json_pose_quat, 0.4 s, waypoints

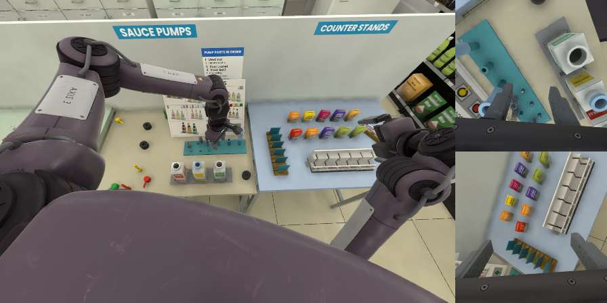R 495 -290 1191, 64 0 -77, -58 -65 -49, 110. L 492 184 958, -1 0 -100, -97 26 1, 50. Base. Camera 120 21 1580, 47 16 -87, 31 -95 0
{"right": {"position": [0.495, -0.290, 1.191], "rotation": [0.143, -0.854, 0.391, -0.311], "gripper": 0.110}, "left": {"position": [0.492, 0.184, 0.958], "rotation": [0.002, 0.609, -0.793, -0.003], "gripper": 0.050}, "base": [0.000, 0.000, 0.000]}

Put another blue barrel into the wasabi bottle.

{"right": {"position": [0.494, -0.291, 1.191]}, "left": {"position": [0.618, 0.116, 0.950], "rotation": [0.001, 0.616, -0.788, -0.003]}}
